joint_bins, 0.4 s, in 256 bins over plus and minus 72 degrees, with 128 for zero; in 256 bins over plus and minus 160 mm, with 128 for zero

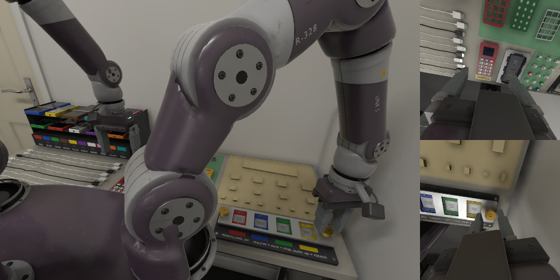R joints 56 25 21 106 1 29 -75, 265 -491 53, 0 1 -100, 31 -95 -1, 34. L joints -19 14 -1 133 0 35 19, 332 92 144, 0 0 -100, 0 -100 0, 94. Torso joints 647. Base. Camera -127 -286 438, 88 19 -44, 22 -98 1

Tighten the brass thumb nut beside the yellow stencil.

128 129 128 127 128 128 128 93 128 128 128 128 128 128 128 255 128 128 128 128
